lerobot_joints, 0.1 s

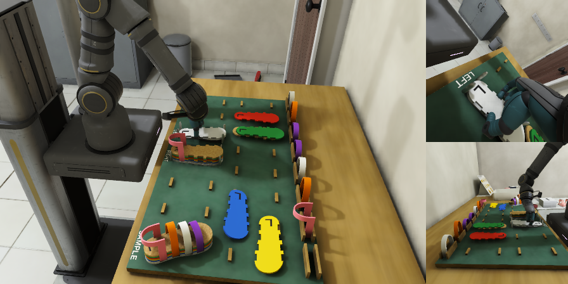R joints -3 4 -13 139 50 54 -139, 320 60 26, 7 0 -100, -1 100 0, 22, tips 14 16 91, 14 62 92, 5 38 54. Torso joints 461. Base. Camera 448 -790 650, -8 79 -61, 99 10 1
{"j1.pos": -3.1, "j2.pos": 3.6, "j3.pos": -13.4, "j4.pos": 139.3, "j5.pos": 49.7, "j6.pos": 53.8, "j7.pos": -138.6, "grip.pos": 27, "thumb_x.pos": 13.6, "thumb_y.pos": 15.6, "thumb_z.pos": 90.7, "index_x.pos": 13.6, "index_y.pos": 62.2, "index_z.pos": 91.5, "middle_x.pos": 5.2, "middle_y.pos": 37.8, "middle_z.pos": 53.8, "t1.pos": 460.7, "forward.pos": 0.0, "left.pos": 0.0, "turn_left.pos": 0.0}

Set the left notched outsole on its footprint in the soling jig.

{"j1.pos": -3.0, "j2.pos": 4.6, "j3.pos": -13.3, "j4.pos": 139.5, "j5.pos": 50.7, "j6.pos": 53.1, "j7.pos": -140.0, "grip.pos": 8, "thumb_x.pos": 13.7, "thumb_y.pos": 18.8, "thumb_z.pos": 89.6, "index_x.pos": 14.6, "index_y.pos": 56.3, "index_z.pos": 89.6, "middle_x.pos": 5.2, "middle_y.pos": 37.8, "middle_z.pos": 53.6, "t1.pos": 460.8, "forward.pos": 0.0, "left.pos": -0.1, "turn_left.pos": 0.0}
